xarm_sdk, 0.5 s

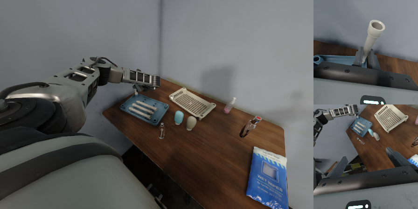R 389 -127 352, 10 78 -62, 86 -38 -34, 110. L 494 558 99, 1 86 -50, 100 -1 1, 16. Base. Head 39 43. Camera 103 50 507, 57 46 -68, 63 -78 0
right.set_servo_cartesian([389.3, -126.9, 352.0, -151.7, -44.9, 45.2])
right.set_gripper_position(850)
left.set_servo_cartesian([493.9, 557.7, 99.5, 178.6, -59.8, 90.7])
left.set_gripper_position(123)
base.move(0.0, 0.0, 0.0)
head.move(38.9, 43.3)

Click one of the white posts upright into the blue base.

right.set_servo_cartesian([390.4, -125.4, 352.4, -151.7, -44.8, 45.2])
left.set_servo_cartesian([493.1, 557.4, 102.8, 179.6, -58.2, 89.5])
left.set_gripper_position(0)
base.move(-0.1, 0.0, 0.0)
